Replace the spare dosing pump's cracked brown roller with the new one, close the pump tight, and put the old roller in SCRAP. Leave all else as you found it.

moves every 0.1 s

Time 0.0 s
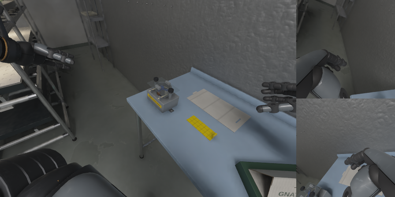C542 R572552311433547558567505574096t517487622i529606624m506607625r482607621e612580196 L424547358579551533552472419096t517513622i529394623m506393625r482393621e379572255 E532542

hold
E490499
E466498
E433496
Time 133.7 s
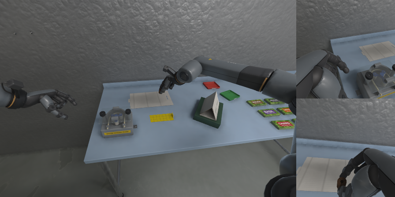C539 R516596393452588503519507598004t516532623i525561624m506545564r486542556e597545305 L414586341557582500512491401039t517491624i527417625m506456575r487460567e368568234 E486539

R541483523500509500500
R541484523500509500500
R541484524501510500500
R541484524501510499500
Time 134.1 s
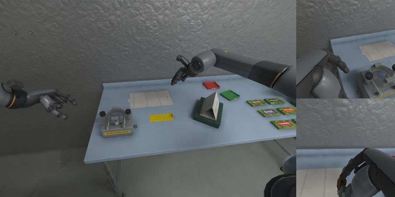C539 R534589404453588510533507594004t516532623i525561624m506545564r486542556e599543302 L414586341557582500512491401039t517491624i527417625m506456575r487460567e367568234 E486539

R540484522500509499500
R531487517500507500500
R520492511500505500500
R509496506
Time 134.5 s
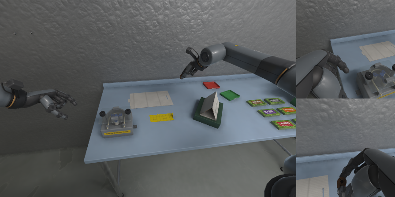C539 R546585411454588514541507591004t516532623i525561624m506545564r486542556e599542302 L414586341557582500512491401039t517491624i527417625m506456575r487460567e367568234 E486539

hold
hold
hold
hold
B500500494
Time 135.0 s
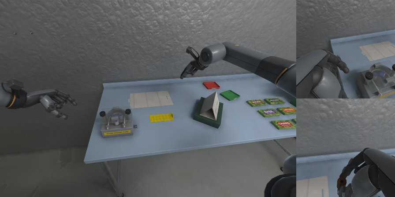C539 R546584411454588514542507591004t516532623i525561624m506545564r486542556e599542302 L414586341557582500512491401039t517491624i527417625m506456575r487460567e368568234 E486539

B501500485
B502500472
R503500500 B502500461
L502500501 B503500451
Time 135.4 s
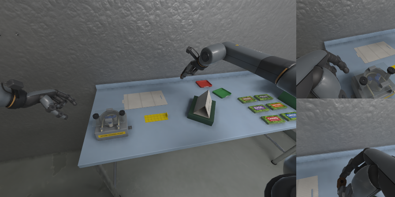C539 R547584411454588515542507591004t516532623i525561624m506545564r486542556e601542300 L414586341557582500512491401039t517491624i527417625m506456575r487460567e368568236 E486539

L503499500 B503500444
R501500499 B504500438
B504500432
L500500500 B504500426
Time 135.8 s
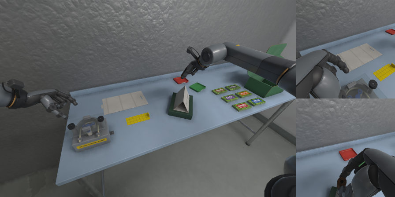C539 R547584411454588515542507591004t516532623i525561624m506545564r486542556e599542302 L414586341557582500512491401039t517491624i527417625m506456575r487460567e368568234 E486539

R501500500 B504500422
B505500421
B505500421
R500500500 L500500500 B504500423
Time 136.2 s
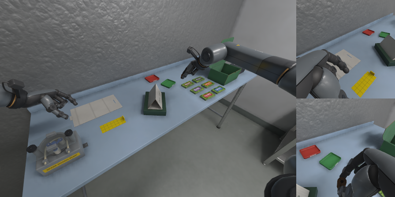C539 R547584411454588514542507591004t516532623i525561624m506545564r486542556e601542299 L414586341557582500512491401039t517491624i527417625m506456575r487460567e368568238 E486539

B504500425
B504500430
B504500436
B504500444
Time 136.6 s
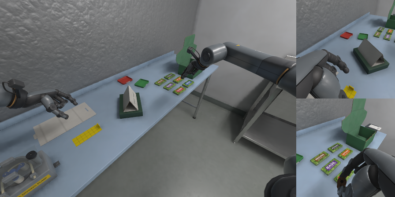C539 R547584411454588514542507591004t516532623i525561624m506545564r486542556e599542301 L414586341557582500512491401039t517491624i527417625m506456575r487460567e367568234 E486539

B503500452
R498499500 L499500499 B502500462
R498499499 B502500473
R498499499 L498499498 B501500484
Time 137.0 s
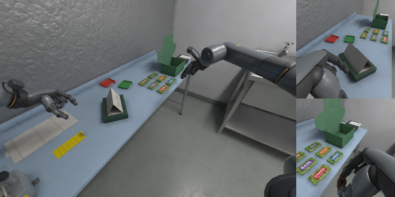C539 R547584411454588515542507591004t516532623i525561624m506545564r486542556e599542302 L414586341556583500512491401039t517491624i527417625m506456575r487460567e367568234 E486539

R497500500
B506500507
R499499500 B516500521
L498502502 B527501537
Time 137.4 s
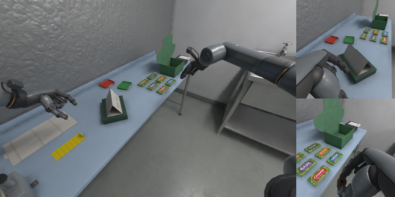C538 R546584411454587515542507591004t516532623i525561624m506545564r486542556e597543305 L414585341556583500512492401039t517491624i527417625m506456575r487460567e366568235 E486539

R496503505 L496503504500500500500 B536502549
B545502558
B551503564
R499499500 B554503569
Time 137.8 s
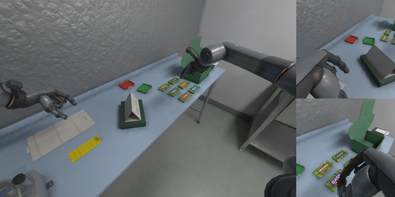C539 R546584411454588515542507591004t516532623i525561624m506545564r486542556e599543302 L413585340556583500512492401039t517491624i527417625m506456575r487460567e367568234 E486539

R498500500 L499501499 B555504572
Re499496500 B554503570
B551503565
B545503557
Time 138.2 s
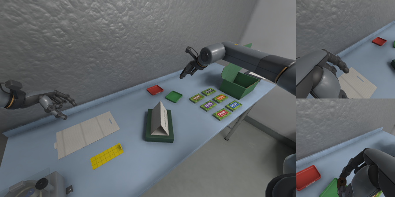C539 R546584411454588514542507591004t516532623i525561624m506545564r486542556e599541302 L413586340556583500512491401039t517491624i527417625m506456575r487460567e368568232 E486539

R502499498 B538502549
L502498498 B528501536
R503498497 L502498498 B518501521
B507501508
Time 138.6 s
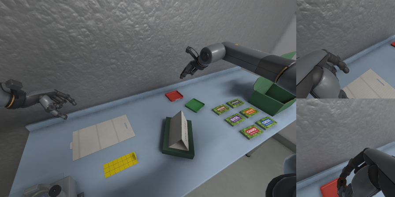C539 R546584411455588514542507591004t516532623i525561624m506545564r486542556e599541301 L414586340557582500512491401039t517491624i527417625m506456575r487460567e368568233 E486539

R504498496 L503498498
hold
hold
hold
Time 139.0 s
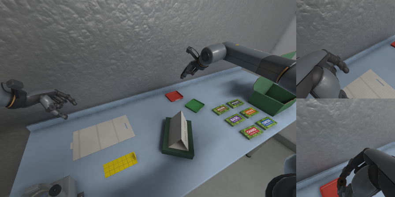C539 R546584411454588515542507591004t516532623i525561624m506545564r486542556e598541302 L414585341556583500512492401039t517491624i527417625m506456575r487460567e367568234 E486539

hold
hold
hold
hold
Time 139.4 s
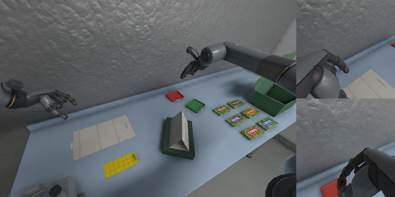C539 R547584411454588514542507591004t516532623i525561624m506545564r486542556e599541302 L414586340556583500512492401039t517491624i527417625m506456575r487460567e368568234 E486539

hold
R501507505 B500500500
R502516510
R504529515
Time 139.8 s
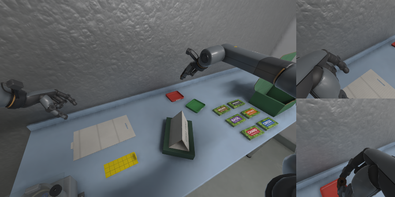C539 R547586412454588514542507591004t516532623i525561624m506545564r486542556e598543303 L414586341556583500512492401039t517491624i527417625m506456575r487460567e368568234 E486539

R506538520500501500500
R504544521
R501545520
R497546515
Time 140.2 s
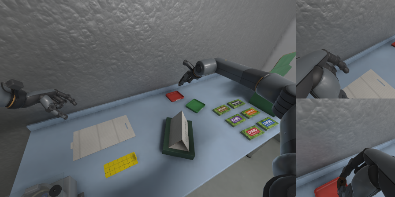C539 R548603421454588514542508590004t516532623i525561624m506545564r486542556e592552310 L414586340556583500512492401039t517491624i527417625m506456575r487460567e367568234 E486539

R495545511
R494535507
R495522503
R497511501
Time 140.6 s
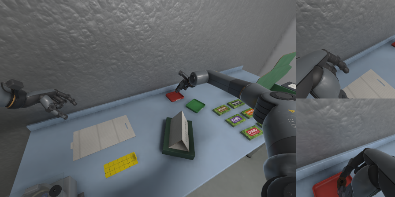C539 R546620425454588514542507590004t516532623i525561624m506545564r486542556e586560313 L414586340556583500512492401039t517491624i527417625m506456575r487460567e367568234 E486539

hold
hold
hold
R499507502
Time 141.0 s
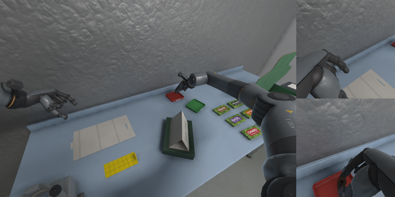C539 R546622426454588515542507590004t516532623i525561624m506545564r486542556e586561314 L414586341556583500512492401039t517491624i527417625m506456575r487460567e367568234 E486539

R498514503
R497518503
R498518503
R498515502
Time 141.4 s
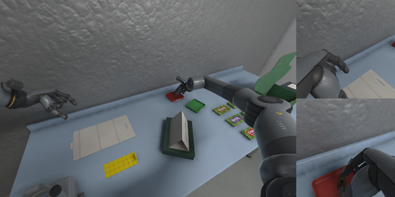C539 R545630427454588515542507590004t516532623i525561624m506545564r486542556e583565315 L414586341556583500512492401039t517491624i527417625m506456575r487460567e367568234 E486539

R499510501
R500505500
R500502499
hold
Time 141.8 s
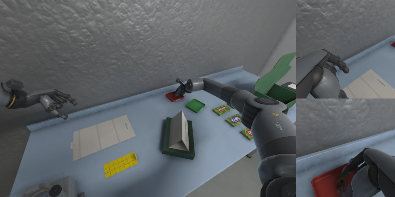C539 R545632427454588515542507590004t516532623i525561624m506545564r486542556e581567316 L414586341556583500512492401039t517491624i527417625m506456575r487460567e367568234 E486539

R500500500500500499500
R500500500t504511497i499487495
hold
Rt502509498i499490497
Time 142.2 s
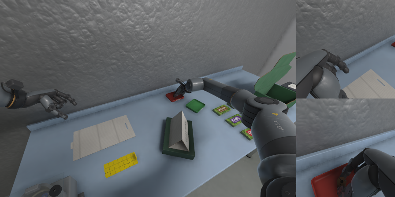C539 R545632427455588515543507590005t517532623i525561624m506545564r486542556e581566316 L414586341556583500512492401039t517491624i527417625m506456575r487460567e367568234 E486539

Rt500503499i500497499
Rt499500500i500501500
Rt499499500i500502500
Rt499499500i500502500
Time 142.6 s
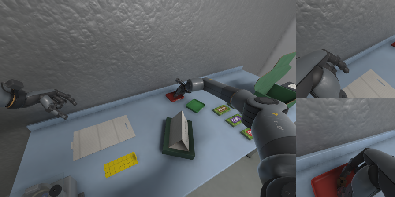C539 R545632427455588515543507590007t517530623i525563625m506545564r486542556e581566316 L414586341556583500512492401039t517491624i527417625m506456575r487460567e367568234 E486539

Rt500498500i500502500
Rt500494500i500505500m500500502r500499502
Rm500499505r500499505
Ri500504500m500498507r500499505
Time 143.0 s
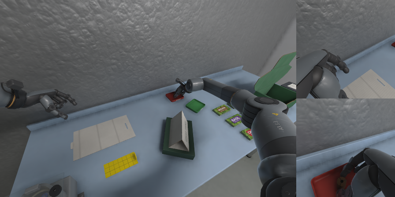C539 R545632427455588515543507590014t516525623i525567625m506544567r487541559e581566316 L414586341556583500512492401039t517491624i527417625m506456575r487460567e367568234 E486539

Rm500499507r500499505
R500498500m500500506r500499505
R504490499r500499505
R509480496m500500503
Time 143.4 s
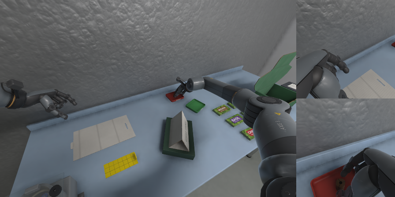C539 R546629427455588515543507590015t516524623i525569625m506544574r487540565e582566315 L414586340556583500512492401039t517491624i527417625m506456575r487460567e368568234 E486539

R519473488
R529471479t500496500i500504500m500500501
R536473472t501491500i501509500
R540477468t500485500i501514500
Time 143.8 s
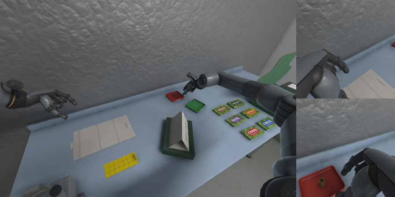C539 R559617417455588515543506590023t517519623i526574625m506543575r487540566e595557307 L414586341556583500512492401039t517491624i527417625m506456575r487460567e367568234 E486539

R540479467i501512500
R539481468t500492500
R531484474
R521489482
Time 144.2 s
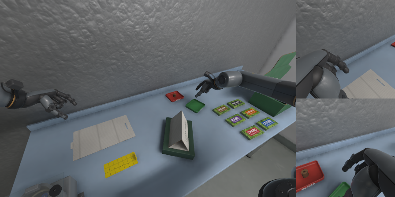C539 R574610405455588515543506590038t517509623i527584625m506544575r487540566e607549293 L414585341556583500512492401039t517491624i527417625m506456575r487460567e367568234 E486539

R510494492
R503499498
hold
hold
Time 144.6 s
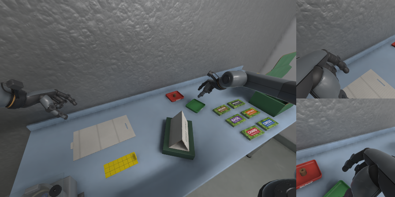C539 R575609403455588515542507590039t517509623i527584625m506544575r487540566e608547290 L414586340556583500512492401039t517491624i527417625m506456575r487460567e368568234 E486539

hold
hold
hold
hold
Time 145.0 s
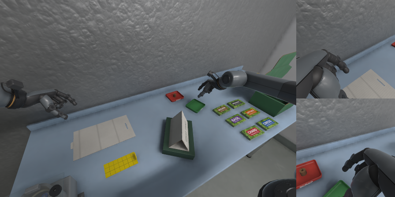C539 R575609404455588515542507590039t517509623i527584625m506544575r487540566e608547290 L414586341556583500512492401039t517491624i527417625m506456575r487460567e367568234 E486539

hold
hold
hold
hold
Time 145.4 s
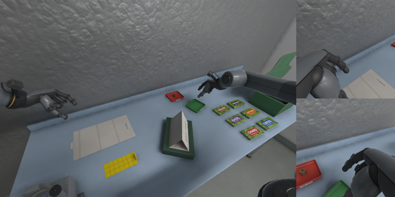C539 R575609404455588515542507590039t517509623i527584625m506544575r487540566e608547290 L414586341556583500512492401039t517491624i527417625m506456575r487460567e367568234 E486539

done
